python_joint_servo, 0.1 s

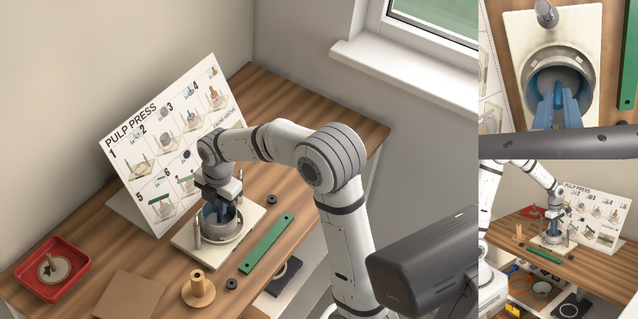R joints 11 17 115 -1 49 -103, 505 -92 883, 0 -1 -100, -100 -3 0, 11. Torso joints 382. Base. Camera -70 598 2061, 40 -54 -74, -80 -60 1
arm.servo_j([0.200, 0.297, 1.999, -0.009, 0.848, -1.791])
arm.gripper.move(0.011)
torso.move(0.382)
base.move(0.000, 0.000, 0.000)

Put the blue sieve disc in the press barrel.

arm.servo_j([0.203, 0.303, 1.997, -0.001, 0.851, -1.799])
arm.gripper.move(0.029)
